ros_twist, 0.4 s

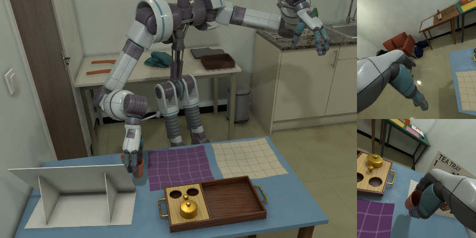R 491 -630 145, -1 1 -100, 64 -77 -1, 51, tips 22 18 153, 30 90 154, 5 88 154. L 688 190 507, 0 0 -100, -100 0 0, 119, tips 22 14 152, 30 -130 154, 6 -130 154. Base. Camera 1432 -1080 944, -70 51 -50, 60 80 -4

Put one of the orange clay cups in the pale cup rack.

right_twist: {linear: {x: 0.202, y: 0.113, z: -0.025}, angular: {x: 0.00, y: 0.00, z: 0.00}}
right_gripper: {position: 0.036}
right_thumb: {thumb_x: 0.000, thumb_y: 0.000, thumb_z: 0.000}
right_index: {index_x: 0.000, index_y: 0.000, index_z: 0.000}
right_middle: {middle_x: 0.000, middle_y: 0.000, middle_z: 0.000}
left_twist: {linear: {x: 0.000, y: 0.000, z: 0.000}, angular: {x: 0.00, y: 0.00, z: 0.00}}
left_gripper: {position: 0.119}
left_thumb: {thumb_x: 0.000, thumb_y: 0.000, thumb_z: 0.000}
left_index: {index_x: 0.000, index_y: 0.000, index_z: 0.000}
left_middle: {middle_x: 0.000, middle_y: 0.000, middle_z: 0.000}
cmd_vel: {linear: {x: 0.000, y: 0.000}, angular: {z: 0.000}}
